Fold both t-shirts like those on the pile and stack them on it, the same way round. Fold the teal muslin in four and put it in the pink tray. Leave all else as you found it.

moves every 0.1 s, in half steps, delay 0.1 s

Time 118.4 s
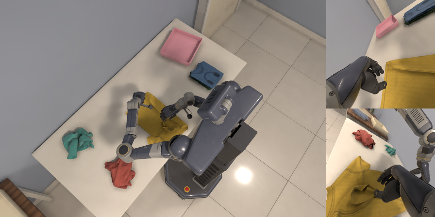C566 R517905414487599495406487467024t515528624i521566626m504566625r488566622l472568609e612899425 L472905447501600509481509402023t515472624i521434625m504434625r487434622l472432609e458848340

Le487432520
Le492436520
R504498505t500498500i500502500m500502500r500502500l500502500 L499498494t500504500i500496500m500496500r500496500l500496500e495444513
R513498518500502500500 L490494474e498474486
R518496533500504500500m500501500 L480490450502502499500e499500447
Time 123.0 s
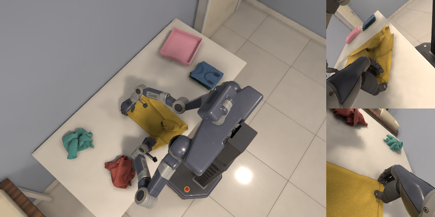C566 R448932437497600498417497444027t515526624i521568626m504568625r488568622l472570609e537868423 L490932372502600503448503414031t514476624i521430625m504430625r487430622l472428609e486849282

hold
R504508500t500504500i500494500m500496500r500495500l500496500 Lt501496500i500504500m500504500r500505500l500504500
Rt500505500m500495500l500495500 Lt501495500i500505500l500505500
R505508502i500493499m500495500r500494500l500495500 L504504503i500505500m500505500r500505500l500505500
R507508501t500504500i500493499m500495500r500494500l500495500 Lt500496500i500505500m500505500r500505500l500505500
R507508501t500504500m500495500r500494500l500495500 L504504503t500497500i500505500m500505500r500505500l500505500
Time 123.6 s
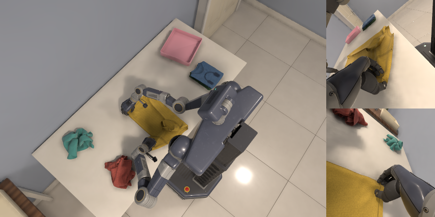C566 R448932437497600498417497444019t515529624i521562626m504563625r488563622l472566609e537868423 L489932372501600503448503414023t515473624i521435625m504434625r487435622l472432609e486849282

Ri500496500m500495500r500494500l500495500 L504502503t500497500i500505500m500505500r500505500l500505500
R507508501t500504500i500496500m500495500r500494500l501494500 Lt500497500i500505500m500505500r500506500l500505500
Rt500504500i500496500m500495500r500494500l501494500 L503504501t500496500i500505500m500505500r500506500l500505500
R507508501t499504500i500495500m500495500r500494500l500494500 L504504503i500506500m500505500r500506500l501505500
Rt499504500i500495500m500495500r500494499l500495500 Lt501496500i500506500m500505500r500506500l501506500
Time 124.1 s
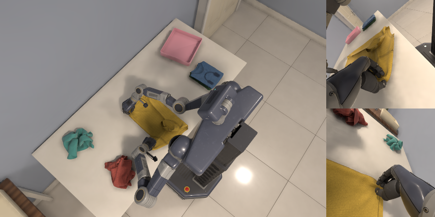C566 R449932438497600498417497444006t516534624i521555625m504556625r488553622l473557609e537868423 L490932373502600503448504414012t514468624i521442626m504442625r487443622l472440609e486849282

R507506501t500505500i500495500m500494500l500495500 L503504501t501496500i500506499m500505500r500506500l500505500
Rt500505500i500495499m500494500l500495500 Lt500496500i500506499m500505500r500506500l500505500
R507508501t500506500r500499500 L503502501t500496500i500506499m500505500l500505500
R509508500t500504499m501498499 Lt500495500m500505500
R510508502t500510497i500493498m501496498 L503504501t500494500i500504499m500505500
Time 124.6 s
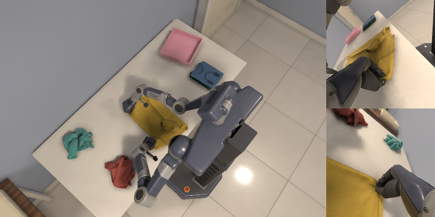C566 R449932438497600498417496444000t515537625i521551626m503550627r488547621l472549610e538869422 L490932373502600503448504414001t515465625i521449626m504449625r487452622l472449609e485849283

Rt501514495i499490496m501494497 Lt501495499i500503499m500501499
L500504500t501490497i499506498m500503499
Lt502485495i499508497m501504498
hold
hold
R505500502501498497500 L503494501m500504498
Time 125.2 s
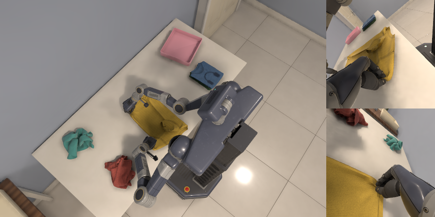C566 R449932438497600498417496444000t515537625i521551626m504550626r488547621l472549609e538869422 L491932374502600503448503415000t515464625i522451625m504451626r487453622l472451609e485849283

R505494502501496497500 L504484503
R505484502501494497500 L506472504
R504476503501494497500 L510462506
R506476504502492499500 L513460509502502499500
R508482507502492499500 L515464513e488484503
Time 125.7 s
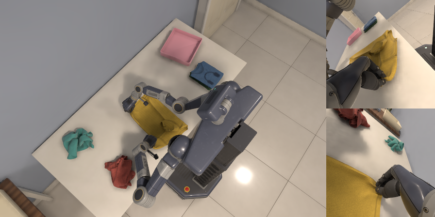C566 R450928439499600499420499440000t515537625i521550626m504549626r488547621l472549609e537868423 L492925375502600503448504415000t514464625i522451625m504452626r487453622l472451609e484846282

R505488506502494499500 L515474513502502499500e488490508
R504492505 L511482510502502499500e493494503
R505496502499498498500
hold
hold
